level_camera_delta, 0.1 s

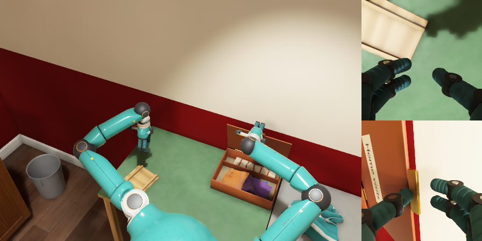R 358 1015 1065, 37 45 81, 19 -89 41, 20, tips 0 -19 145, 12 18 146, -12 18 146. L -166 1161 1111, 1 100 1, 27 -1 96, 25, tips 0 21 145, 12 -20 146, -12 -21 146. Base. Camera 1336, 0 66 75, 100 0 0

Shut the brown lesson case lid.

R494506487499500501499t500500500i500500500m500499500 Lt500500500i500499500m500500500
